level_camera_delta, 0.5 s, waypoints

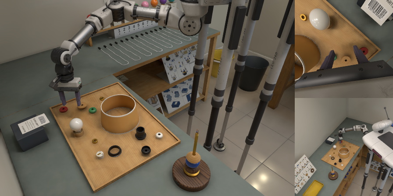R -366 658 821, -1 99 -13, -100 0 9, 59. Base. Camera 762, -2 61 79, 100 3 0

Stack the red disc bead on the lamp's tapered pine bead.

R423553559513501499500 B500500500
